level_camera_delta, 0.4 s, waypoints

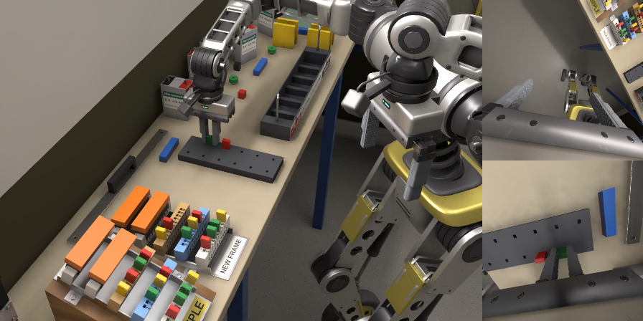R -77 837 1090, 0 100 0, -93 0 36, 17. L 206 514 608, 0 100 0, -32 0 95, 110. Base. Camera 1735, 0 64 77, 100 0 0

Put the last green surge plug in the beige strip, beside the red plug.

R498462491500500500483
